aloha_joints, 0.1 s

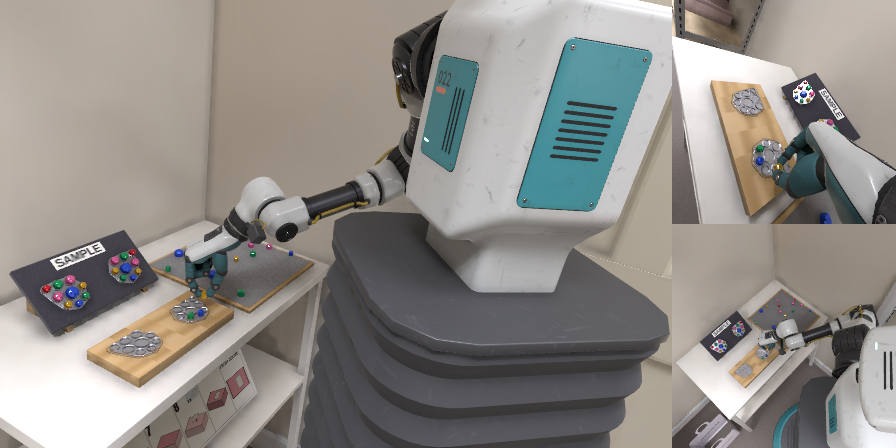R joints -34 42 114 18 -41 28, 302 -387 65, 0 0 -100, 100 -3 0, 0, tips 15 35 124, 16 57 125, 7 44 63, -10 42 56, -22 41 51. Torso joints 454. Base. Camera 316 467 591, -27 -88 -38, -96 23 15
[-0.597, 0.740, 1.992, 0.314, -0.707, 0.486, 0.00, 0.015, 0.035, 0.124, 0.016, 0.057, 0.125, 0.007, 0.044, 0.063, -0.010, 0.042, 0.056, -0.022, 0.041, 0.051, 0.454, 0.000, 0.000, 0.000]

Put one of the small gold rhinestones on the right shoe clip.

[-0.573, 0.693, 1.973, 0.341, -0.714, 0.396, 0.00, 0.016, 0.046, 0.120, 0.017, 0.047, 0.122, 0.007, 0.044, 0.063, -0.011, 0.042, 0.056, -0.021, 0.041, 0.052, 0.454, 0.000, 0.000, 0.000]
